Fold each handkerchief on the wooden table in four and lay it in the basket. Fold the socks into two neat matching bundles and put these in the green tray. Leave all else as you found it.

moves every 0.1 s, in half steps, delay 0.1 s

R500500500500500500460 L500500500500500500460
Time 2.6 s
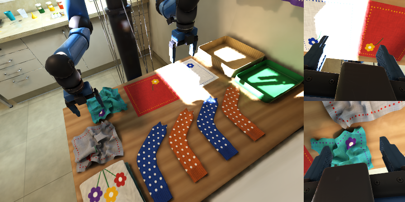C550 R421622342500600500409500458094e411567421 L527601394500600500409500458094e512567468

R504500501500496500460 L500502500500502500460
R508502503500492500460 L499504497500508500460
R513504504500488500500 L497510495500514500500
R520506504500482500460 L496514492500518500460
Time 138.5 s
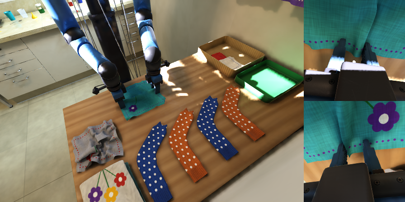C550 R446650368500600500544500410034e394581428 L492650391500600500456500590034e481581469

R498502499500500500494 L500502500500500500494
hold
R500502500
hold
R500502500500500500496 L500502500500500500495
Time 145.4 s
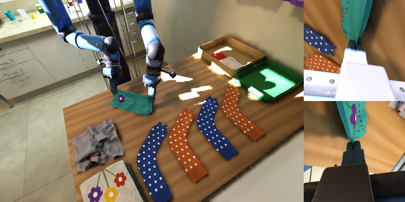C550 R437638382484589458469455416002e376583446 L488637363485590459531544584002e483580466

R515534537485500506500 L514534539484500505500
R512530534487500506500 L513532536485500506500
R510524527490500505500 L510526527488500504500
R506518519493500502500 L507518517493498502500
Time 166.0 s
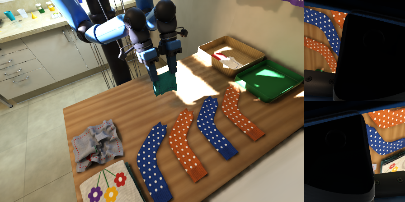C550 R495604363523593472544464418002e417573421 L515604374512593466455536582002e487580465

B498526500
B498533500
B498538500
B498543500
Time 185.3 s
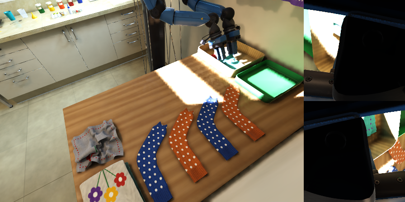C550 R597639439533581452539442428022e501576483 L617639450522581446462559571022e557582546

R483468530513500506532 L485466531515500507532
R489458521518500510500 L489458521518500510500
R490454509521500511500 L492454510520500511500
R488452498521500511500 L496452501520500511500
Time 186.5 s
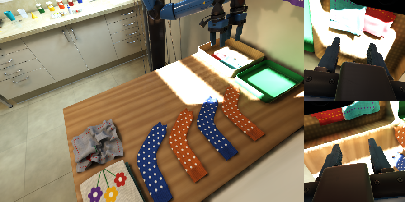C550 R585617441518596478545472415054e500576479 L611617455509596473455528585054e565583535

hold
hold
R500498500
hold
B500497500
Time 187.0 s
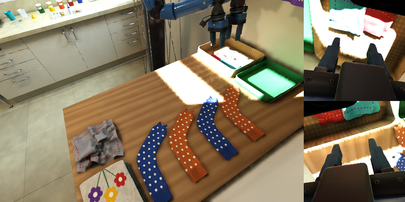C550 R585617441518596478545472415054e500576479 L611617455509596473455528585054e565583535

B501491500
L498498499 B501484500
B501476500
B501469500
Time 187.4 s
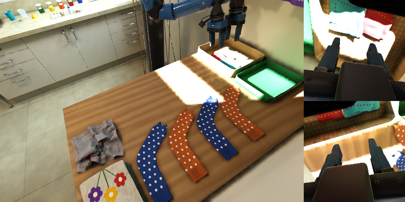C550 R582617440517596477545472415054e497576477 L608617454508596473455528585054e561583534

B502463500
L496498499500500500500 B503457500
R498500499 B503452500
B503447500
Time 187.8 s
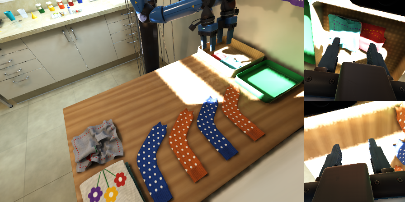C550 R568616432517596478545472415054e483576469 L593617446508596473455528585054e547583526

B503443500
B504439501
B504437501
B503435500
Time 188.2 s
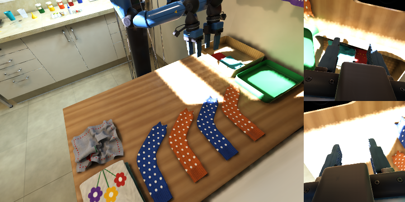C550 R546617420517596478545472415054e461576457 L572617434508596473454528585054e525583514

B503434500
B504434500
B504435500
B504436500
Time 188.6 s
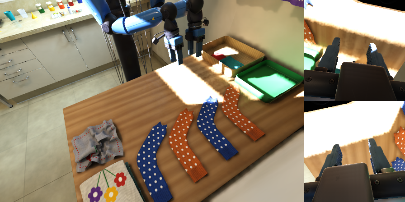C550 R520617406518596478545472415054e435576444 L546617420508596473455528585054e499583500

B504438500
L500500500 B503441500
B503445500
B503450501
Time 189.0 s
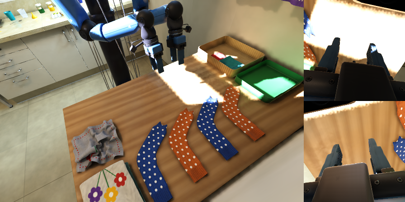C550 R495617393518596478545472415054e411576431 L521617407508596473455528585054e475583487

B503455501
B502460500
B502467500
B501474500
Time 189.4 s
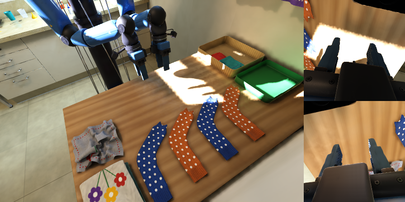C550 R477617383518596478545472415054e393576421 L503617397509596473454528585054e457583477

B501480500
B501487500
hold
hold
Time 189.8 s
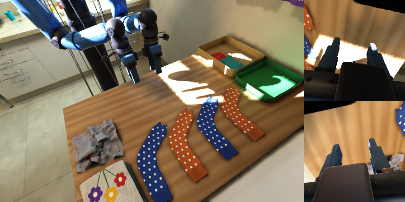C550 R469617379518596478545472415054e384576416 L495617393509596473454528585054e449583473

hold
hold
hold
hold
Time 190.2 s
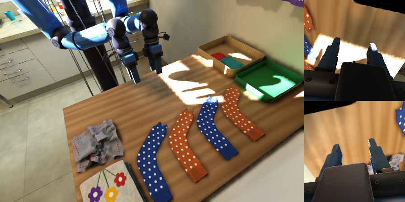C550 R470617379517596478546472415054e385576416 L496617393508596473454528585054e449583473

hold
hold
hold
hold
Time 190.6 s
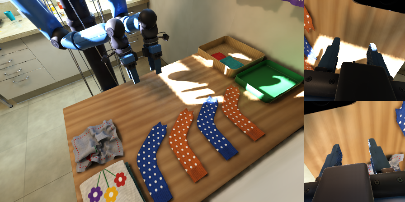C550 R469617379518596478545472415054e384576416 L495617393508596473454528585054e449583473

R487500494502500501460 L489500496502500501460
R469500485503500503460 L474498489502500501460
R453500478503500503460 L460498480504498499460
R440500471503500503500 L449500475506498500500
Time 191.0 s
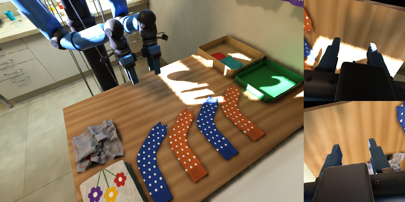C550 R466617377517596479546474415054e383577416 L493617392508596474454527585054e449583473

R430502464504500506500 L441502469506500502460
R424504457504500506460 L436504466506500502464
R421506452504500506500 L435506461508500503500
R422506450504500506500 L436506459508500503500
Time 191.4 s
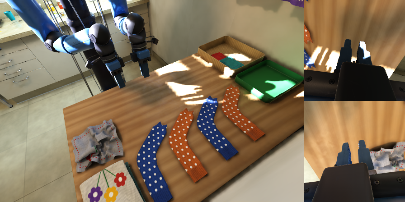C550 R451617369514597482547478414014e374579415 L480617385508597479453523586014e450583470

R424506449504500506500 L436506457508500503500
R426508450506502506500 L439508456508498503500
R431510449504500506500 L441510455506498502500
R431510447504500506500 L443510456506500502500
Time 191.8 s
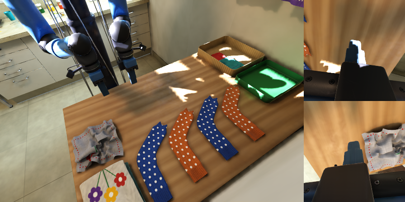C550 R435619358510599486547483413000e368581414 L466619375507599485452517586000e451582461

R433512448506500506500 L445510456507500504500
R435512449504500506500 L448512455507500504500
R438514447504500506500 L450512454505500504500
R439514448504500506500 L450514454505500504500
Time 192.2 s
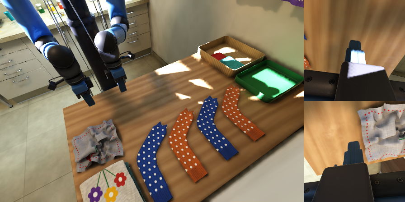C550 R420621347506599490548489413000e365581411 L454622365505599490452511587000e449580449

R441516449505500504500 L452516454505498504500
R444520447505500504500 L454520455505498504500
R449530445505498504500 L459528452507500504500
R456538443505498504500 L463536452507500504500
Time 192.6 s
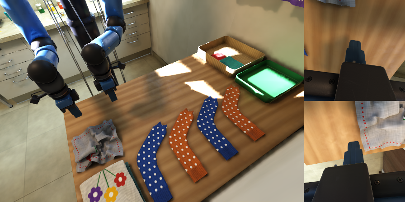C550 R407625335503600495549494413000e364580406 L443626355503600495451506587000e447576438

R463540447505498504500 L471538454503498503500
R471536454503498503500 L477536461503498503500
R480526466501500503500 L482528471
R487516477501500503500 L487518481
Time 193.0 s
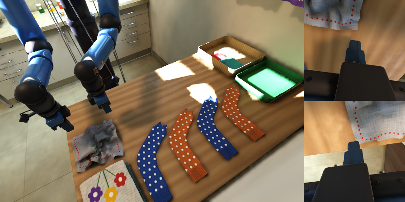C550 R398634323501600499550499414000e365577397 L436634345500600499450501587000e444569425

R493508489 L494508492500500500500
hold
R499500502
hold
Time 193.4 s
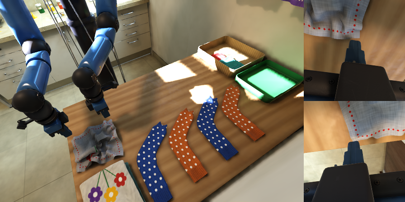C550 R396637320500600500550500414000e366575393 L435637342500600500450500586000e443567421

L500500500
hold
L500500500
R501506498 L500506500
R504516495 L499516497500498500500
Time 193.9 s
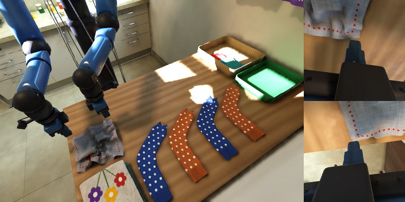C550 R396637320500600500550500414000e365576394 L435637342500600500450500586000e443567421

R504524493500498500500 L499526497
R507532492 L499532497500498500500
R504536493500498500500 L499536497
R504536495 L499538497
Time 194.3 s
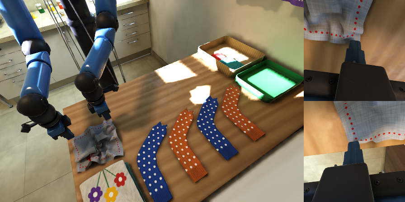C550 R397642318500600500551500414000e366574392 L435642342500600500449500586000e443565419

R501534498 L500534500
R500528500 L500526500
R500516500 L500516500
L500506500
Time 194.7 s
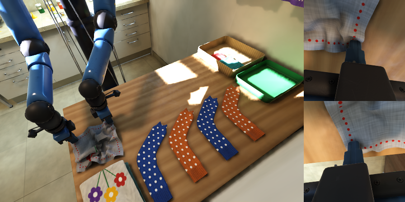C550 R398650318499600500552501414000e367573389 L435650341500600500449500586000e443563416

hold
R500502500
hold
R499502504 L502502507
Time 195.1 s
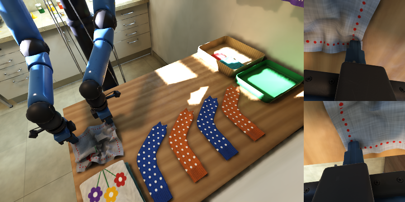C550 R398650318500600500552500414000e367573389 L434650341500600500448500586000e443562415

R496502511 L504502514
R493502521 L507502523
R488502530 L511502531
R487502540500502500500 L512504540
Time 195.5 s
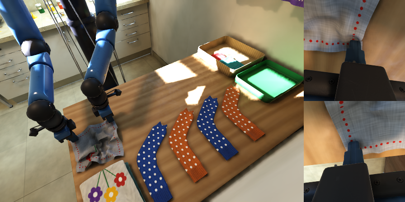C550 R397650320500600500552500414000e366575392 L435650344500600500449500586000e443565419

R485502545 L514502547500502500500
R486502548 L514502553
R486502548500502500500 L512502553
R487502551 L512502553502502501500
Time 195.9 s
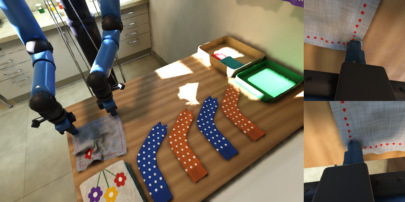C550 R394650330500600499551499414000e363579401 L438650354500600499449501586000e445573431

R489502551502502501500 L509504554
R492502550 L507502553
R492502550 L509502556
R493502552 L509504556
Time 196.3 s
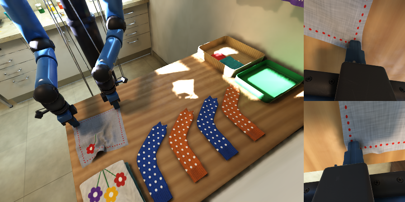C550 R392650341500600500549500413000e359581411 L440650365500600499450500587000e446578443

R497502554500502500500 L507502555500502500500
R499502552 L507502555
R499502552 L507504555503502499500
R500502551 L504504556
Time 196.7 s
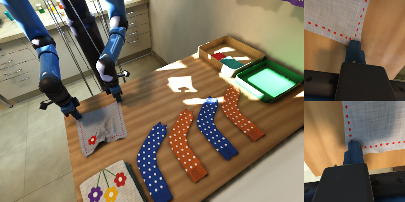C550 R391650352500600499549499413000e354583421 L441650377500600499451501587000e448581455

R502502551502502501500 L504504556
R506502553 L502504556502502501500
R507502553 L502504556
R507502549 L501504553
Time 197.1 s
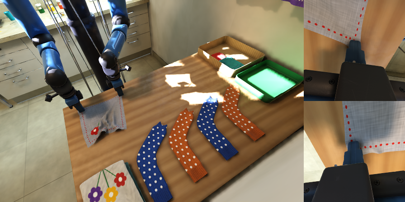C550 R392650363500600500548500412000e350583429 L442650388500600499452500588000e448583466

R507502542 L499504546
R506502534 L501504536
R504502525500502500500 L499504527
R504502514 L499504516
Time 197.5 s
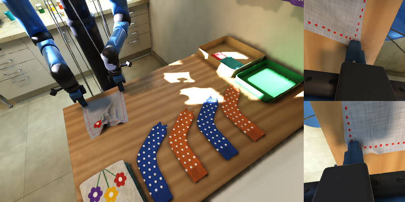C550 R393650371500600500548500412000e346583435 L442650397500600499452500588000e449583475

L499504508500502500500
hold
R499502502
hold
R500496500 L501496503
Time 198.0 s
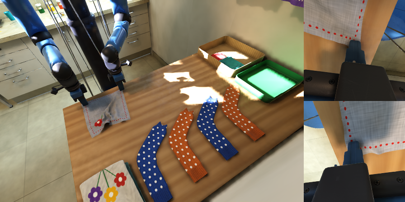C550 R393650373500600500547500412000e345583435 L442650398500600499453501588000e449583477

R500482500 L501484503
R503468497 L501470496
R504462493 L501462492
R508464482 L504462480
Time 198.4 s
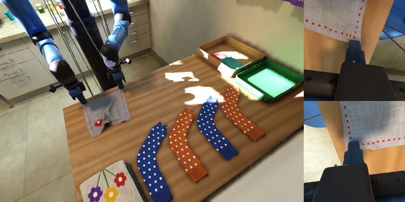C550 R394645372500600500547500412000e345583436 L442646397500600499453500588000e449583478

R518470466 L510468463
R527476452 L516476446
R533480439 L520482433
R538484431 L522484423
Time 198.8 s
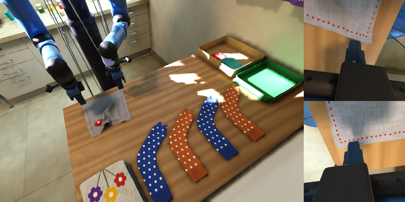C550 R398639364500600500547500412000e349583430 L445639388500600499453500588000e449583470

R539488427 L523486419
R538492431 L522490421
R538496437 L519496426
R537500441 L515500429
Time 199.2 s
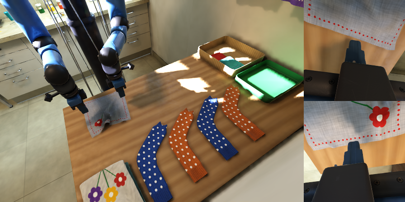C550 R407637348500600500547500412000e360582415 L450637371499600500453500588000e449581453

R534504442 L515504431
R534508444 L512508434
R534512448 L508514437
R530514455 L507514448
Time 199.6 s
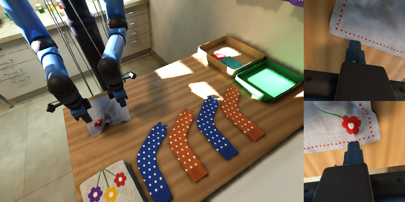C550 R415639336499600500547500412000e368578403 L453639356500600500453500588000e450576437

R522512467 L505510461
R513506481 L501506477
R504502493 L499502489
hold
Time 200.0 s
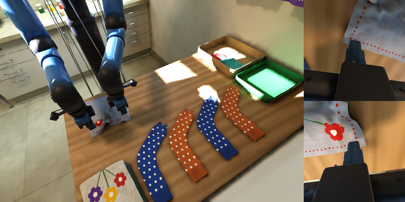C550 R419641329500600500547500412000e374574395 L454641348500600500453500588000e451571428

L499498502
hold
hold
R497510495 L504510495
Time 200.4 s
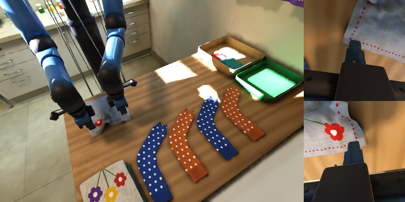C550 R419641329500600500547500412000e374574395 L453641348500600500453500588000e451571428

R493520489 L506522494
R494528487 L506528494
R497532491 L506532496
R497530495 L504530499
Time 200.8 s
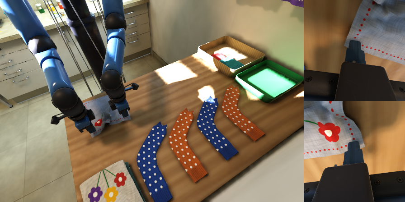C550 R418646327500600500547500412000e374573393 L455646347500600500453500588000e451570425

R498526499 L502524501
R500514500 L500514500
hold
hold
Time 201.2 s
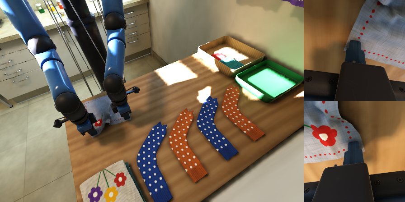C550 R418650327500600500547500412000e375572391 L455650347500600500453500588000e451568423

hold
L504502501
R498502499 L508502503
R497502497 L513502504
R497502497 L517502506
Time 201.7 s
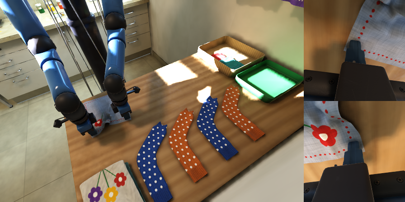C550 R418650327500600500547500412000e375572391 L456650347500600499453500588000e452568424

R497502495 L520502504
R496502494 L520502504
R496502494 L518502504
R496502494 L517502506
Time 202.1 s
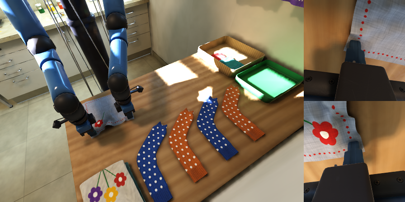C550 R417650326500600500547500412000e375572391 L460650348500600499453500588000e453569424

R496502494 L519502506
L519502506
R497502497 L516502503
R497502497 L512504502
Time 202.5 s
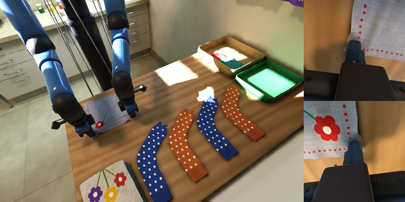C550 R416650325500600500547500412000e375572390 L463650349500600499453500588000e455569425

hold
hold
hold
hold
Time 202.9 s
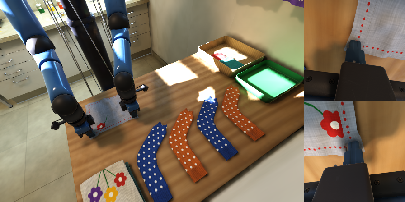C550 R416650325500600500547500412000e375572390 L465650349500600499453500588000e455569425

R498486499
R497470501
R497462508
R494462517
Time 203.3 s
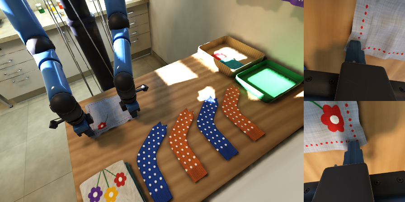C550 R416647325500600500547500412000e374573391 L465650349500600499453500588000e455569425

R488468536
R480474554
R474482571
R471486579
